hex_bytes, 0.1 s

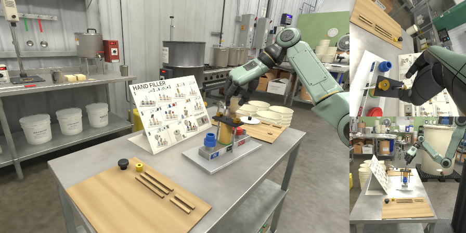R 234 209 719, -11 94 33, -97 -3 -25, 20, tips 19 29 149, 20 83 151, 8 53 89, -13 48 80. Base. Camera 437, 1 36 93, 100 -3 0

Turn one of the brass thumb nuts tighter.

76683982C7B6809751D36800800800800800800800800800800800800800800800
